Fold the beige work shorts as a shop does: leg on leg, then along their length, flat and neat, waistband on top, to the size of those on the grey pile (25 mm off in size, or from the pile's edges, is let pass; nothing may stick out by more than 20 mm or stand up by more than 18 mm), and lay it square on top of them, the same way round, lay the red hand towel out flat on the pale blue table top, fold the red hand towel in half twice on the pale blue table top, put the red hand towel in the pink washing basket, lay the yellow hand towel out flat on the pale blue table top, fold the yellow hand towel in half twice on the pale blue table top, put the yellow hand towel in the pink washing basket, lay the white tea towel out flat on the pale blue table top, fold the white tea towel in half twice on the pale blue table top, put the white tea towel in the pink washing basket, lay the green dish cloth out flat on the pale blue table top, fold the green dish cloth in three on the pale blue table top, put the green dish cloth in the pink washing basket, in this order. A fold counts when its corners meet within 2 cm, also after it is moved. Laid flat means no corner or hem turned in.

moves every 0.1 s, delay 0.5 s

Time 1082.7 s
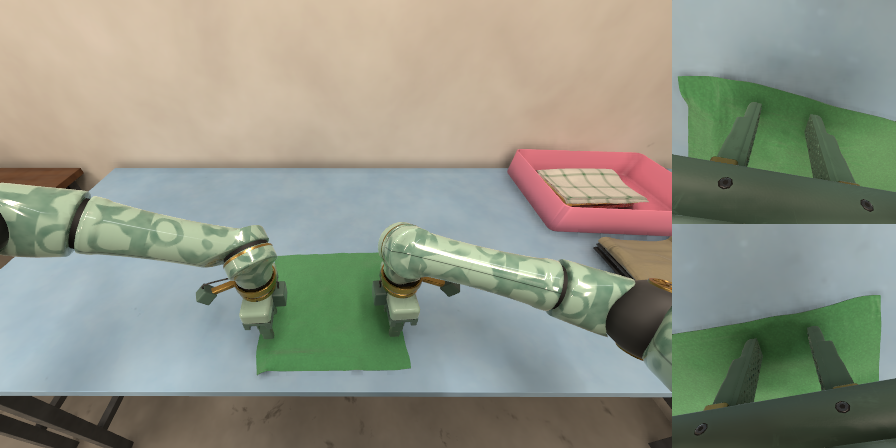C542 R527635323500600500504500400043e590575290 L465636320500600500496500600042e406543298 E500542

R500501500500500501500
L500499500
R500500499
hold
hold
hold
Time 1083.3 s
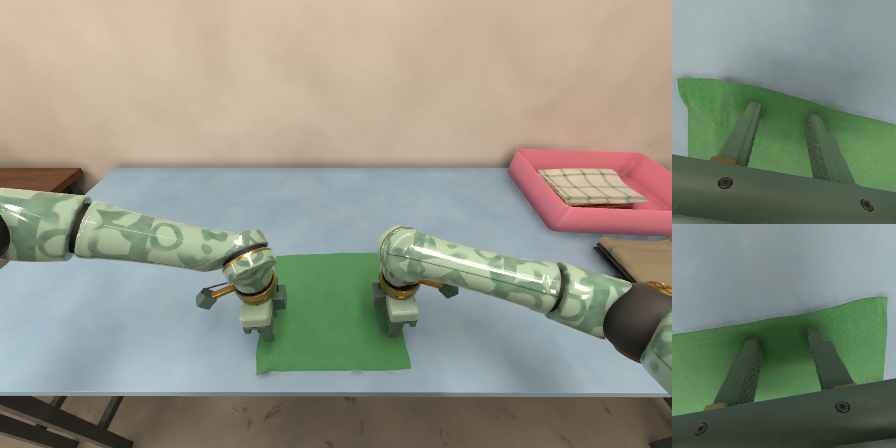C542 R526636323500600500505500400043e590576290 L465638319501600500495500600042e406545298 E500542

R500501500 L500501499
R500502500 L500502499
R500503499 L500503500
R500503499500500500497 L500503500
R500504499500500500508 L500503500
R500504500
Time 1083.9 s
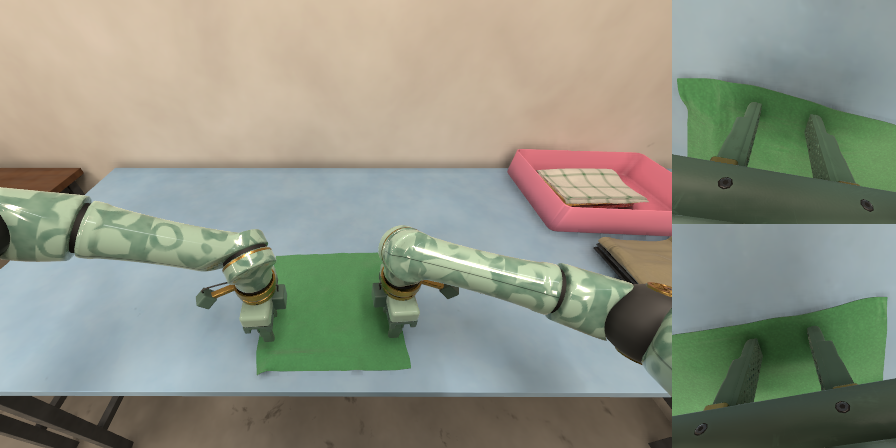C542 R526636323500600500505500400043e590576289 L465638319501600500495500600042e406545298 E500542

hold
R500503500
hold
hold
hold
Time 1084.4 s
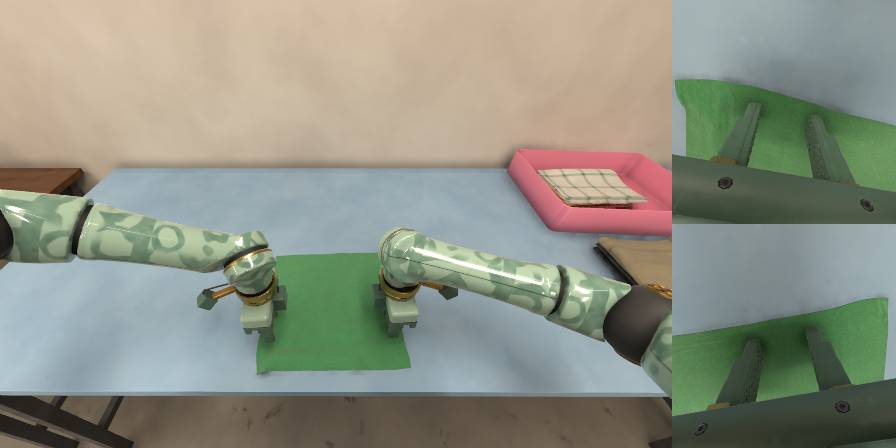C542 R526637324500600500505500400041e590577290 L465639319501600500495500600042e406545298 E500542

hold
hold
R500503500500500500495 L500503500501500500494
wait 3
R501503500500500500494 L499502500500500500494
hold
L500503500
hold
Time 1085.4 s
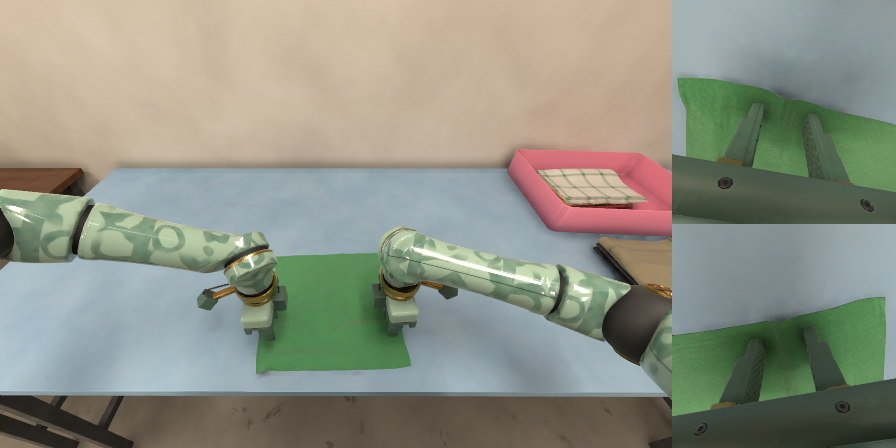C542 R526637324500600500505500400037e590577290 L465639319500600500495500600037e406545298 E500542

R501503500500500500495 L499503500500500500495
hold
hold
hold
R500503500500500499494 L499503500500500500494
hold
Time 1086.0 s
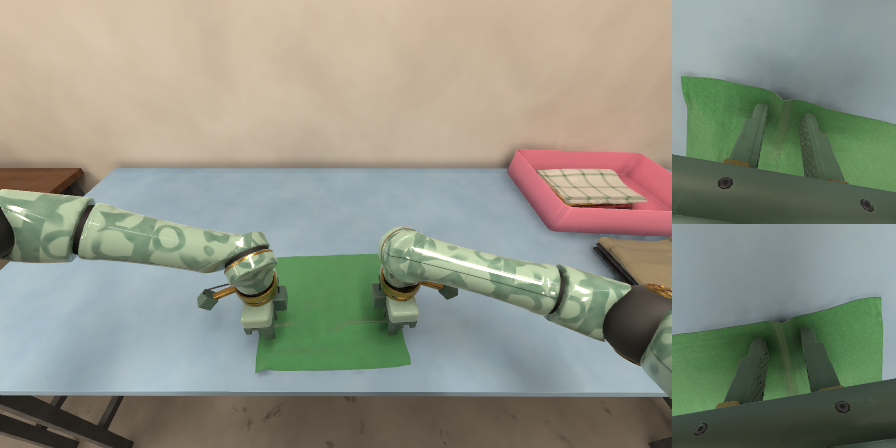C542 R526637324499600500505500400026e590577290 L465639319500600500495500600026e407545298 E500542

R500503500500500500500
hold
R501503499500500500494 L500503500500500500495
hold
hold
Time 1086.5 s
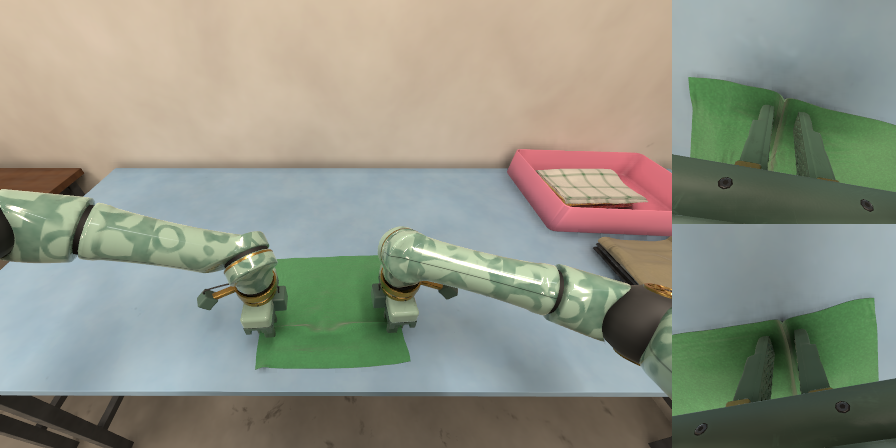C542 R526637324500600500505500400021e590577290 L465639319500600500495500600020e406545298 E500542

hold
R500504500500500500493 L499503500500499500492
R500504500500500500493 L499503500500499500492
R500503500 L499503500500500500495
hold
hold
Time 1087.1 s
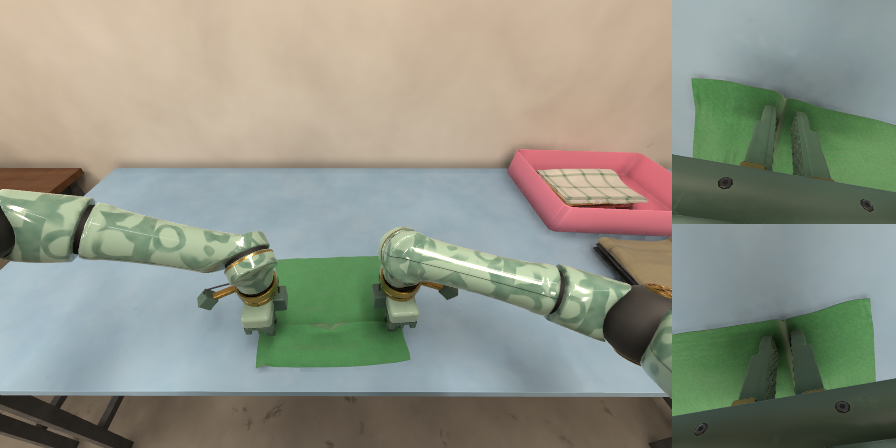C542 R526637323500600501505501400015e590577290 L465639319500600500495500600016e407545298 E500542

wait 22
R500504500 L500504501
hold
R500503500 L499503500
hold
hold
hold
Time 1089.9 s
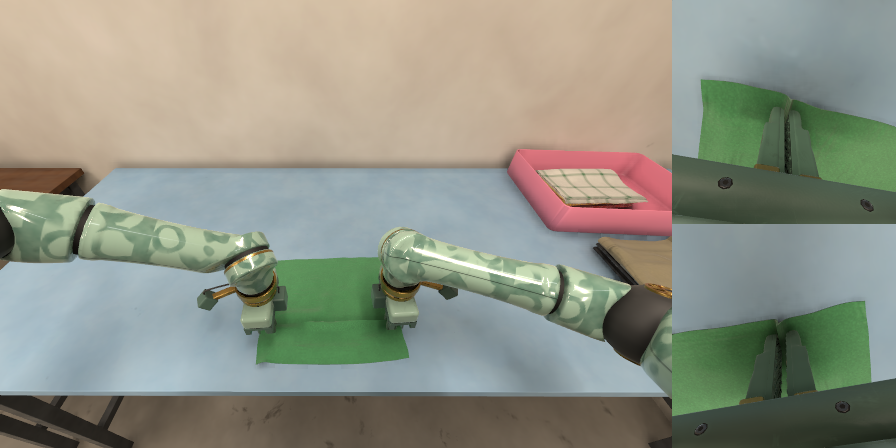C542 R526637323500600501505501400007e590577290 L465639319500600500495500600003e407545298 E500542

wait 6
R500504500
hold
R500503500
L500504500
hold
L499503500
hold
hold
hold
hold
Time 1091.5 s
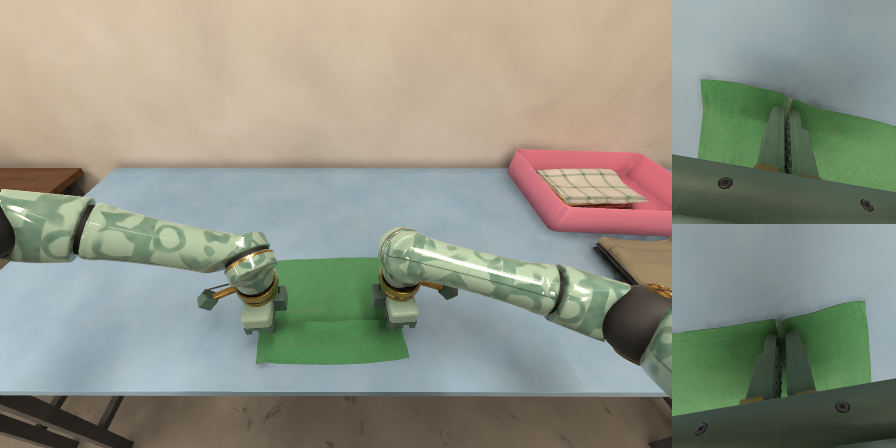C542 R526637324500600501505501400006e590577290 L465639319500600500495500600003e407545298 E500542

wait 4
R500504500
L499504500
hold
hold
R500503500 L499503500
R500502500 L499502500
hold
R501501500 L500501500
R501501500500500500495
hold
R500501500
hold
hold
hold
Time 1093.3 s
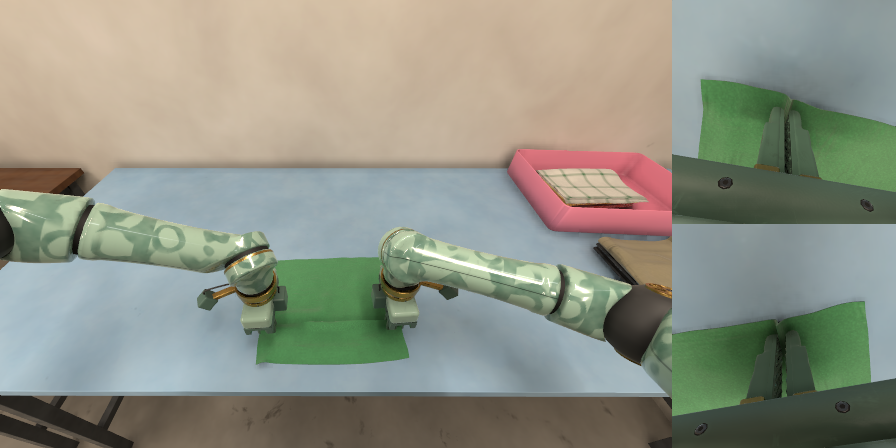C542 R526637323500600500505500400002e590577289 L465638319500600500495500600003e407545298 E500542

R500494500501500500500 L499494500501500500500
R500486501 L499486501502500500500
R500477501502500500500 L500477501503499500500
R499471501503500500500 L501471500503499500500
R500467502504500500500 L501468501504500500500
R500467502504500500500 L500468502504500500500
R500468503505500500500 L500468503505501500500
R500468503506501500500 L500467505506501500500
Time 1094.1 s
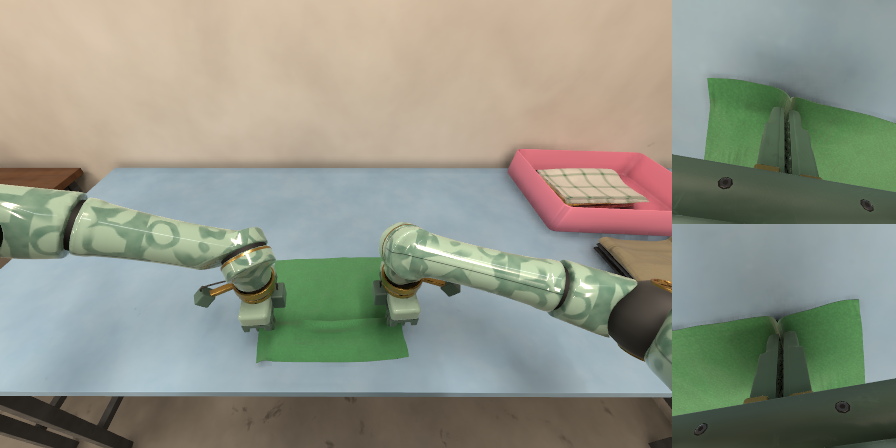C542 R526632323500600502505502400002e591574290 L465633319500600503494497600002e405542297 E500542

R501468504506501500500 L501467506506501501500e497476495
R501468504506501500500 L501467506506501501500e498478495
R501467504507502501500 L501468506506502500500e498479494
R501467503507502501500 L501468506507502500500
R501467503508501500500 L501467506508501500500
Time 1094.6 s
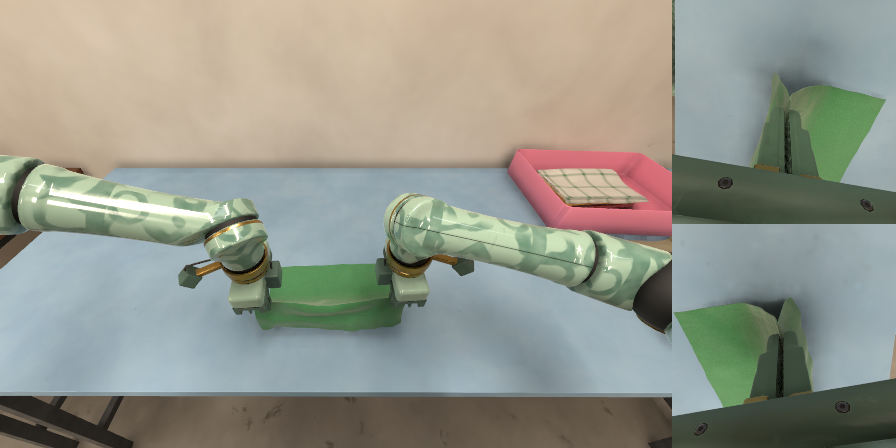C542 R526615325500599511505511401002e594564293 L465616321500599512495488599002e401531295 E500542

R501467503508501500500 L501467505509501500500
R501467504509501500500 L501467505509501501500
R501468503508501500500 L502468504508501501500
R501474502507501500500e502487500 L502473504507501500500
R501481502505501500500 L501481503505501500500
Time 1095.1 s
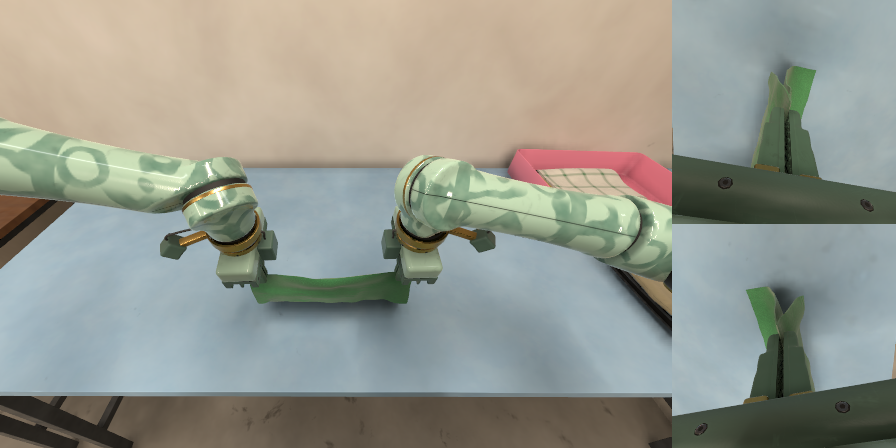C542 R527597327499597524502524403002e597553295 L465599325500597524498476597002e400520291 E500542

R501490501 L500490501503500500500
R500496500501500500500
hold
hold
hold
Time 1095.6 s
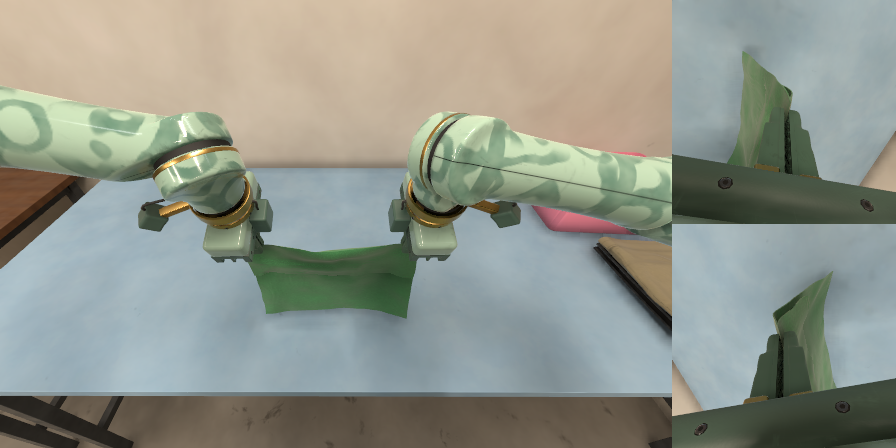C542 R528583328500593536500536407002e598544295 L466584327500593537500463593002e399512288 E500542

hold
hold
hold
hold
hold
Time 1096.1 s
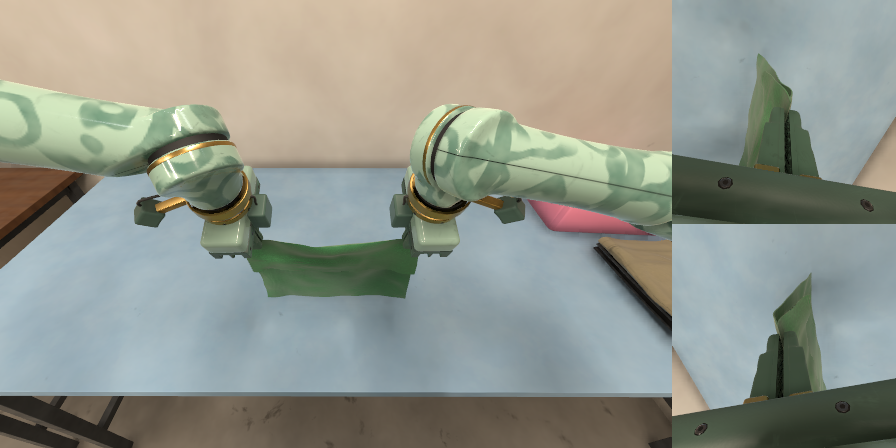C542 R528582328500593537500537407002e598544295 L466583327500593538499462593002e399512287 E500542

hold
hold
hold
hold
hold
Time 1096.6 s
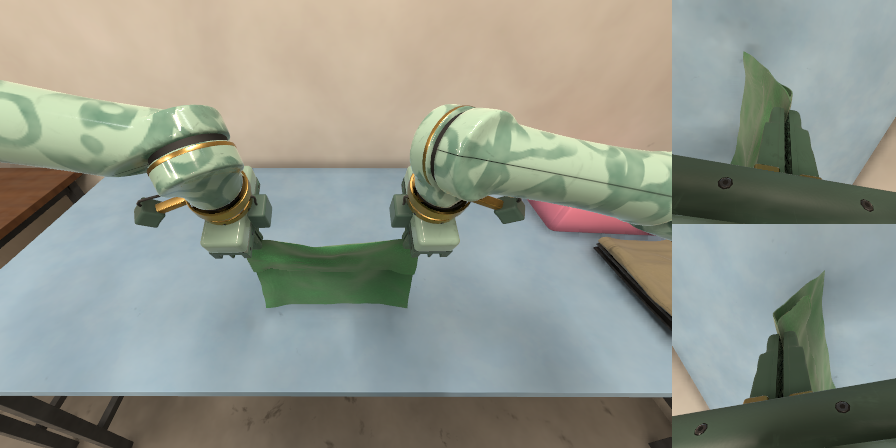C542 R528582328500593537500537407002e598544295 L466583327500593538499462593002e399512287 E500542

hold
hold
hold
hold
hold
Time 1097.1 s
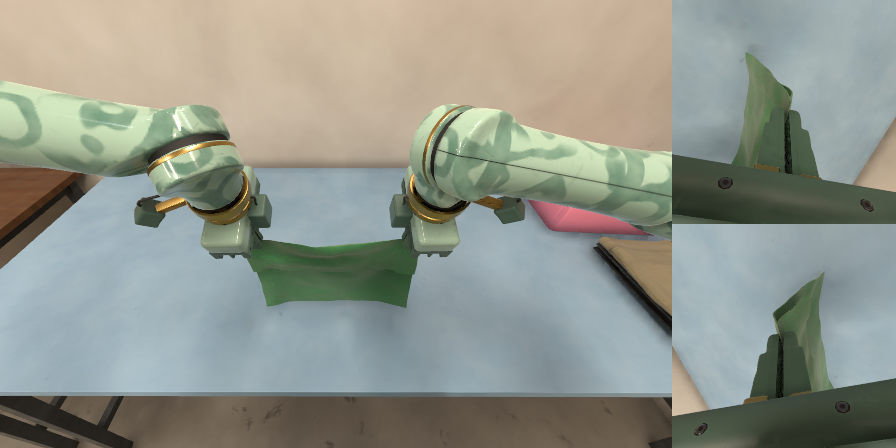C542 R528582328500593537500537407002e598544295 L466583327500593538499462593002e399512287 E500542

hold
hold
hold
hold
hold
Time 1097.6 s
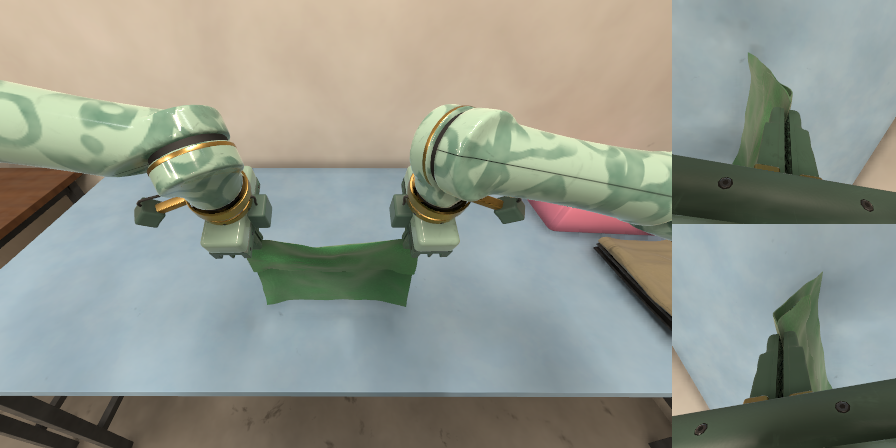C542 R528582328500593537500537407002e598544295 L466583327500593538499462593002e399512287 E500542

hold
hold
hold
hold
hold
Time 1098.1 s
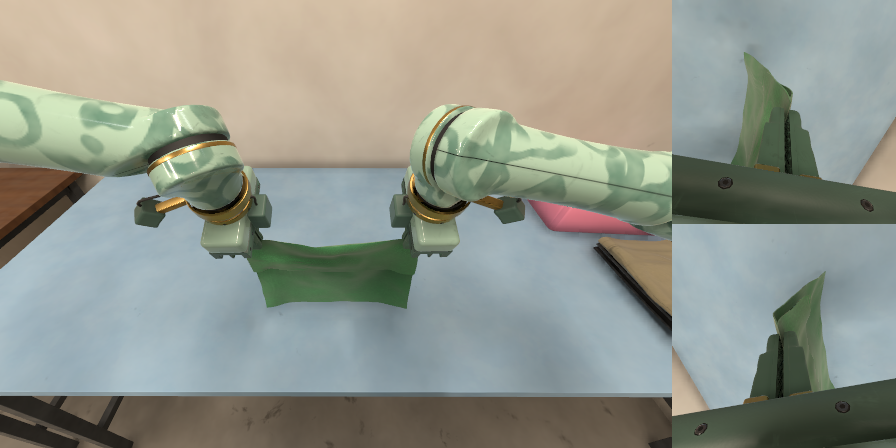C542 R528582328500593537500537407002e598544295 L466583327500593538499462593002e399512287 E500542

hold
hold
hold
hold
hold
hold
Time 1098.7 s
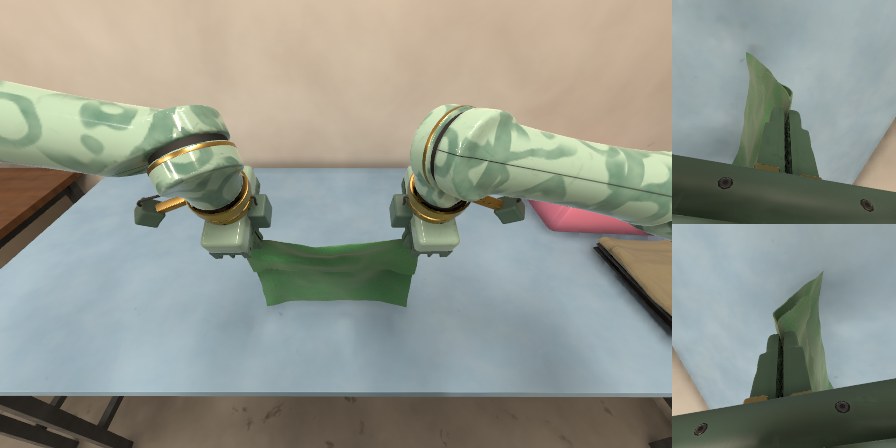C542 R528582328500593537500537407002e598544295 L466583327500593538499462593002e399512287 E500542

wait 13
R502499499 L499499500
R503499499
hold
hold
hold
hold
L500499499
B497500500
B486500499
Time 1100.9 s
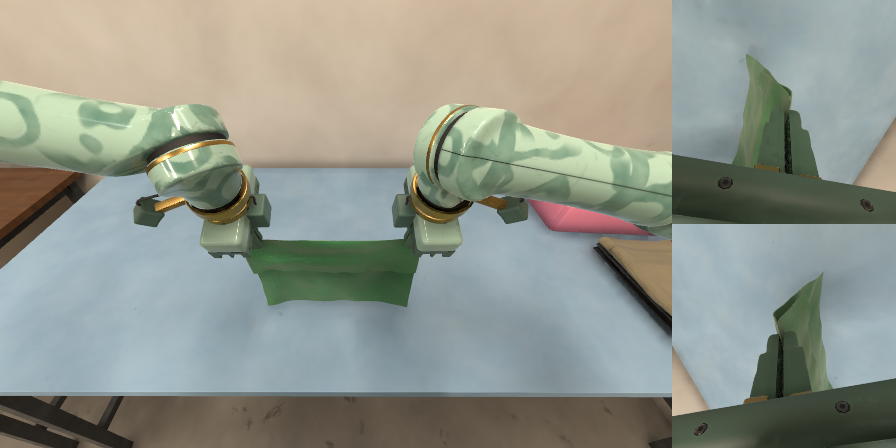C542 R528582328500593537500537407002e598544294 L466583327500593538499462593002e398512287 E500542

B471500498
L500497496 B457501496
B448501496
B443501495
B445501496
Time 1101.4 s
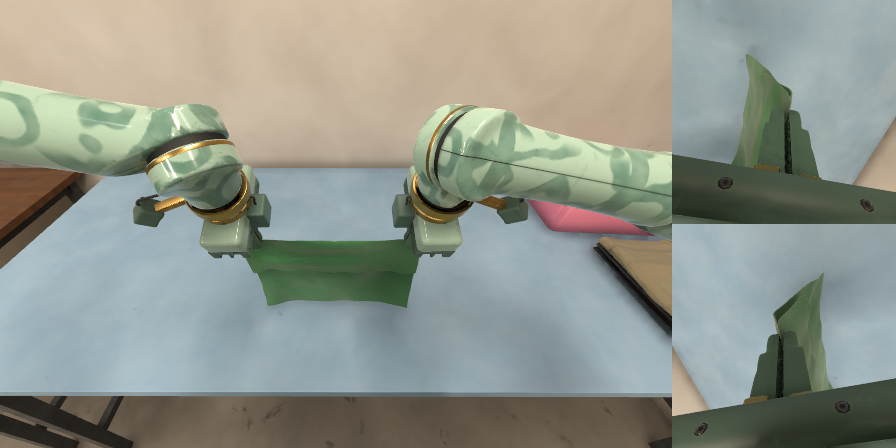C542 R528582328500593537500537407002e598544293 L466583327500593538499462593002e398512285 E500542

B451501496
B463500497
B479500498
hold
hold
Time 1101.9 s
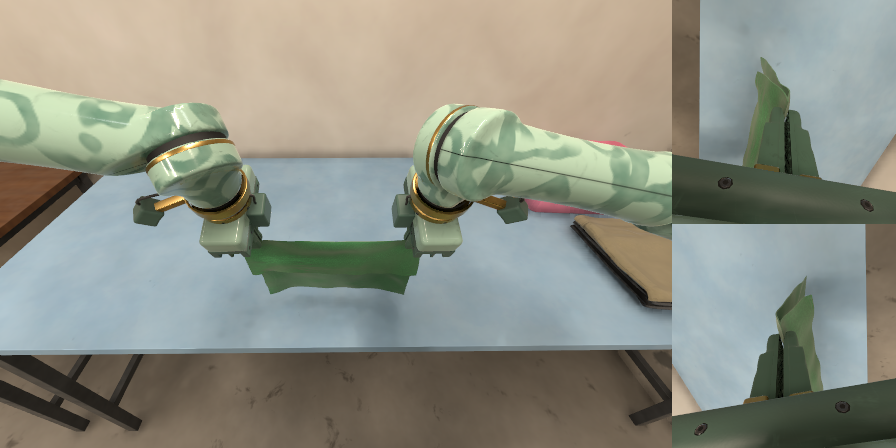C542 R528582328500593537500537407002e598544292 L466583327500593538499462593002e398512285 E500542

hold
hold
hold
hold
hold
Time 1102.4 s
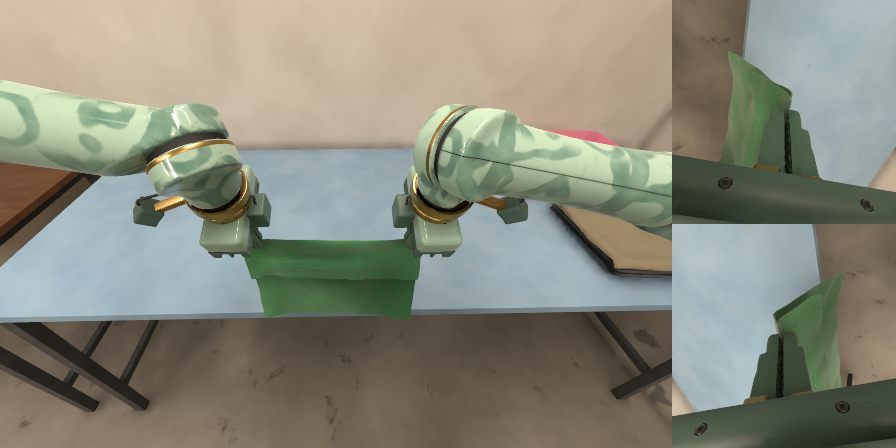C542 R528582328500593537500537407002e598544295 L466583327500593538499462593002e398512287 E500542

hold
hold
hold
hold
hold
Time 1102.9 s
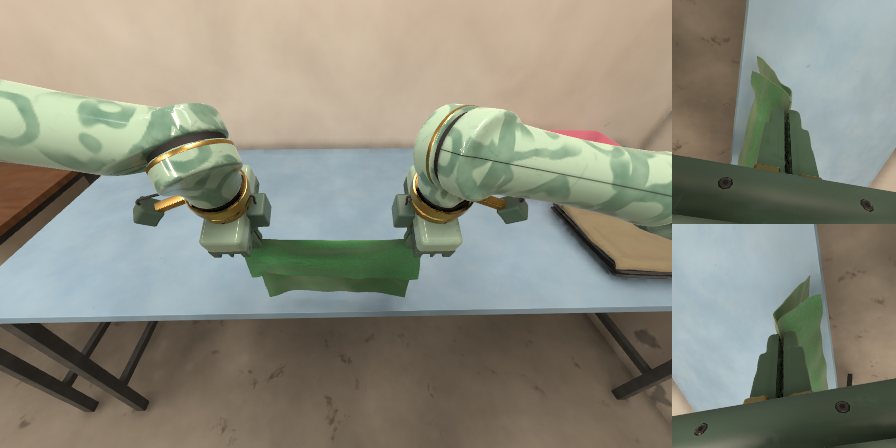C542 R528582328500593537500537407002e598544295 L466583327500593538499462593002e398512287 E500542

hold
hold
hold
hold
hold
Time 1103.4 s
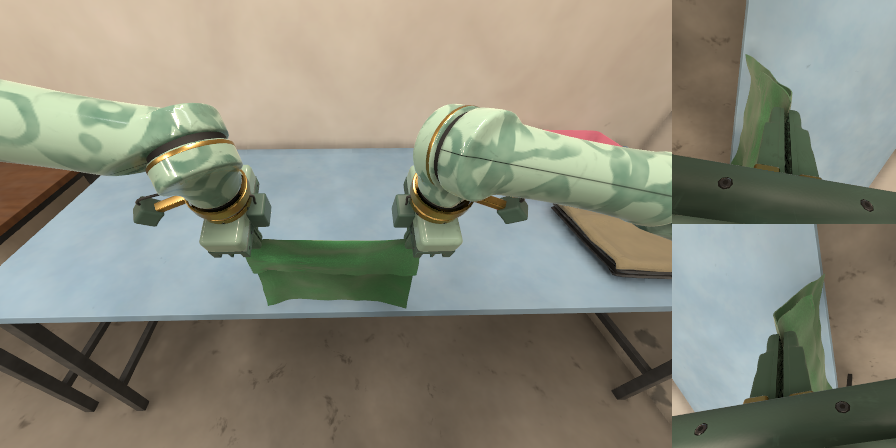C542 R528582328500593537500537407002e598544294 L466583327500593538499462593002e398512287 E500542

hold
hold
hold
hold
hold
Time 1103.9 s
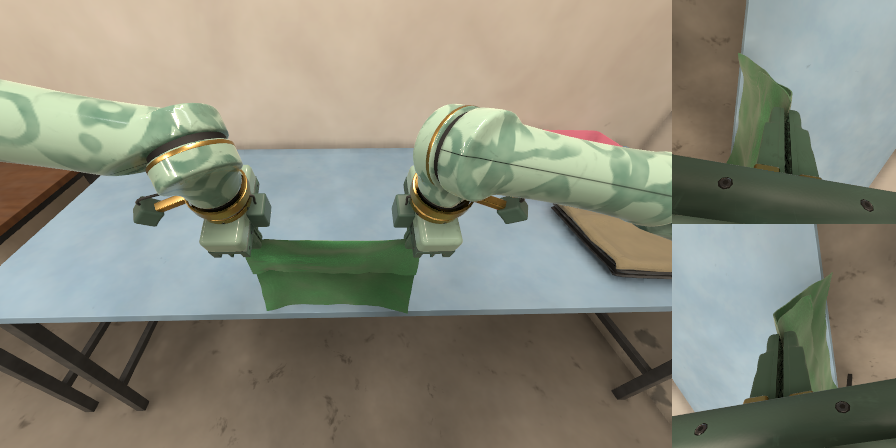C542 R528582328500593537500537407002e598544294 L466583327500593538499462593002e398512287 E500542

R499504501 L499504500
R498509502 L498509502
R498515505 L497515504
R498518508501499500500 L497518507500499500500
R499519510 L498519510
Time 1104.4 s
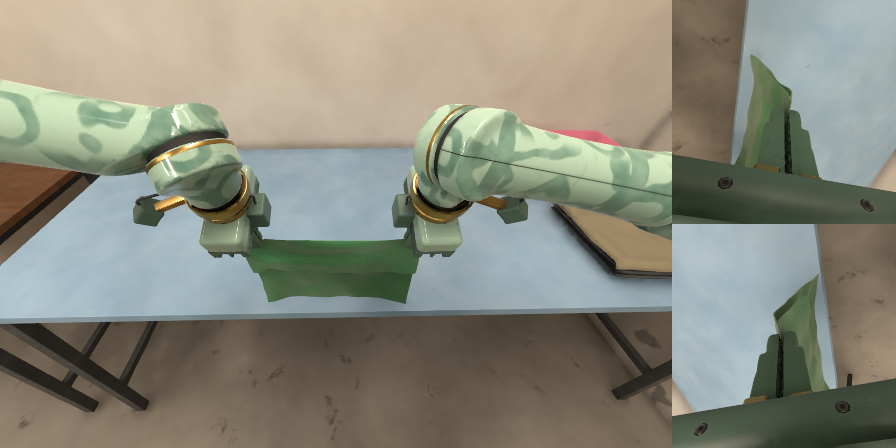C542 R528582328500593537500537407002e598544294 L466583327500593538499462593002e398512287 E500542

R499518512500500500500 L499518513
R500517514 L499517514
R500516515 L499516516
R500515516 L500515516
R500515516 L500515516
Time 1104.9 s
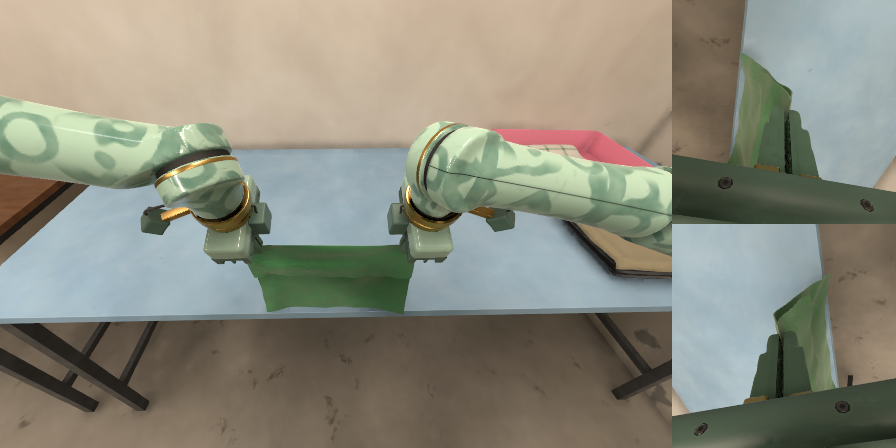C542 R527587330500593537501537407002e597548295 L465589329500593537499463593002e398515289 E500542

R500515516 L499514517
R500515516 L499514517e508507506
R500514516 L500515517e508508506
R500514516 L500514517
R500515516 L499514516
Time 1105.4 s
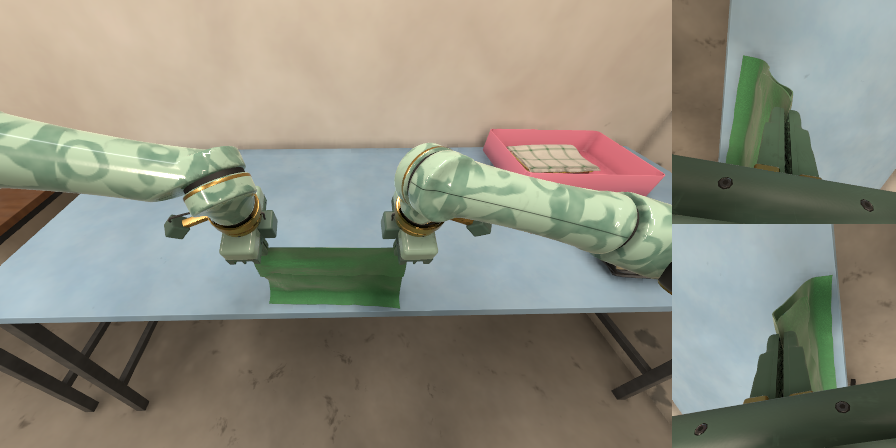C542 R527597339499593537501537407002e594557295 L465599338500593537499463593002e401523293 E500542

R500515516 L499514516
R500512513 L499512513
R500508509 L500508509
L500503504
R500500500
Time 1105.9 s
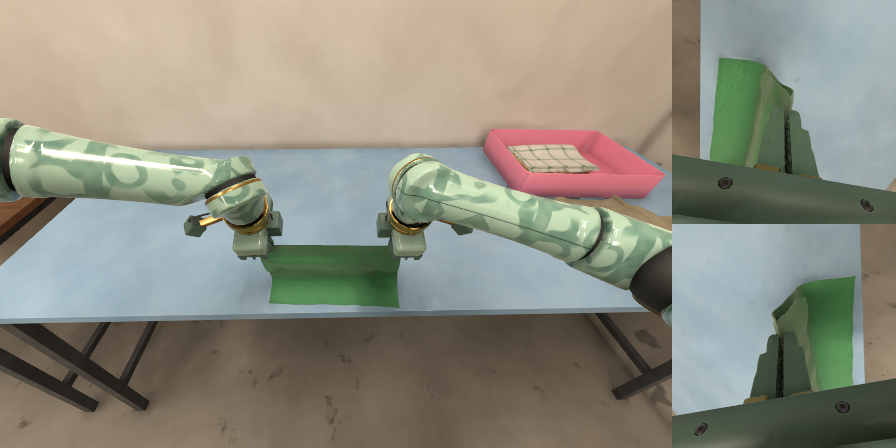C542 R527606348499593537501537407002e591563295 L464607347500593537499463593002e405529296 E500542

hold
hold
hold
hold
hold
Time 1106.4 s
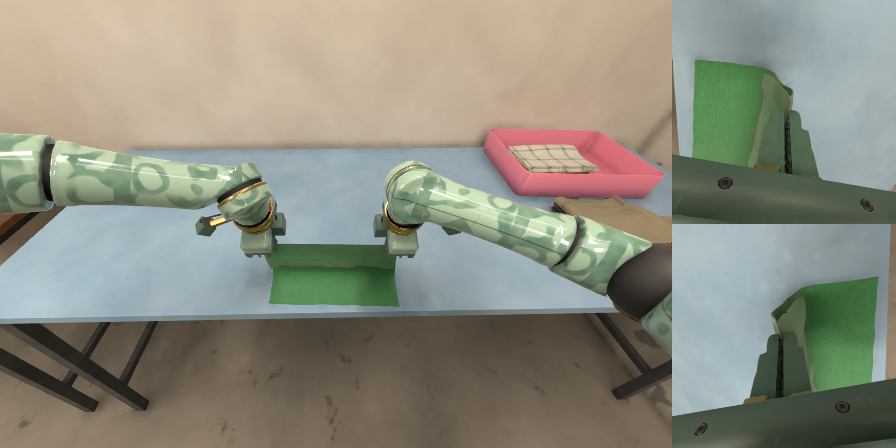C542 R527611354499593538501538407002e589565295 L464612352500593537499463593002e407532298 E500542

hold
hold
L500499500500500501500
hold
hold
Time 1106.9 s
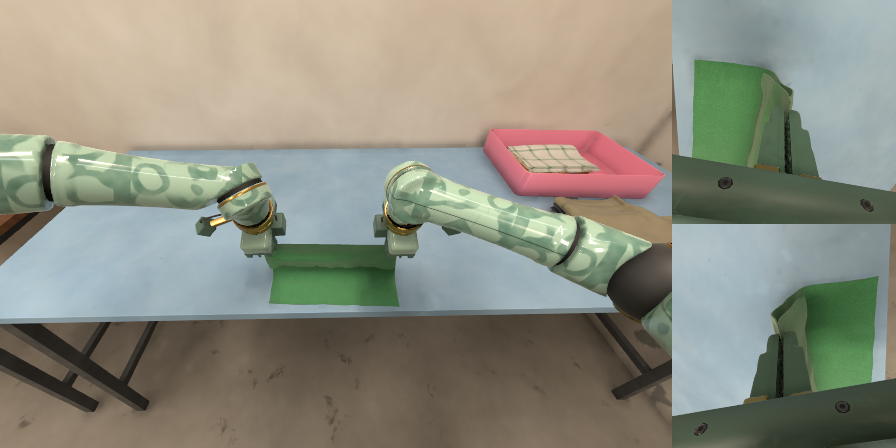C542 R527611354499593538501538407002e589565295 L464612352500593537499463593002e407532298 E500542

R500502505 L500502504501500500500
R500504509 L500504509
R500506512501500499500 L500506513501500500500
R500508512502500499500 L500507514502500500500
R500510509 L500509511503501500500
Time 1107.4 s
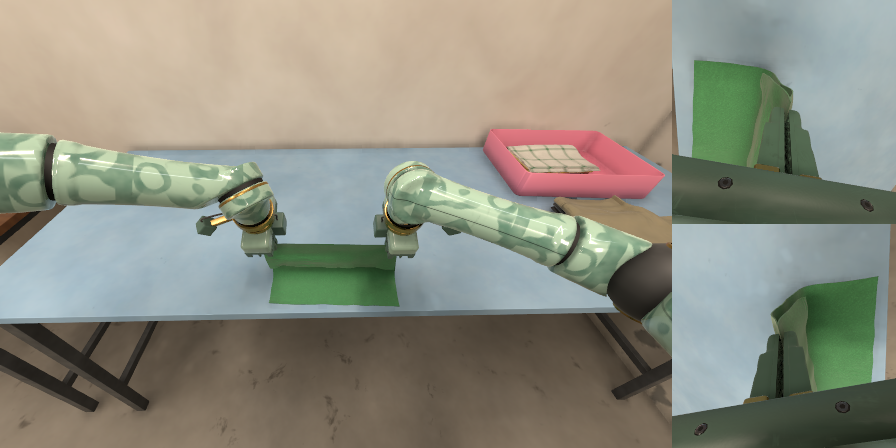C542 R527611354499593538501538407002e589565295 L464612353499593537499463593002e407532298 E500542

R500510505502500500500 L500510507
R501509500503501500500 L500510502502501500500
R501509496503501500500 L500510497503500501500
R501509492503500500500 L500509492503500501500
R501509489503500500500 L501508490503501500500
